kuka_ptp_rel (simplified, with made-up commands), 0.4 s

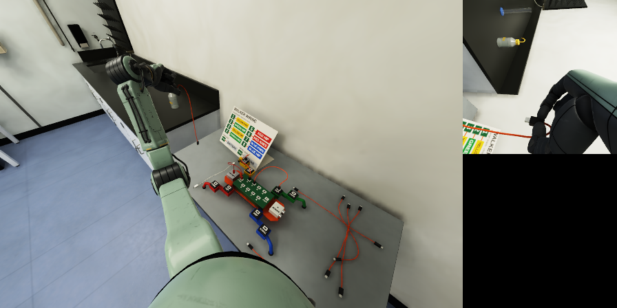R joints -31 65 84 -39 -89 -37, 805 232 537, 49 -63 -60, 85 50 17, 0, tips 23 42 128, 25 69 131, 8 54 76, -13 52 67. Torso joints 623. Base. Head 0 44. Camera 112 1 807, 72 0 -69, 0 -100 0

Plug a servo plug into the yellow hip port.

PTP_REL {A1 -1.62, A2 -11.90, A3 1.33, A4 2.94, A5 12.66, A6 -6.05}
GRIP(0.5)
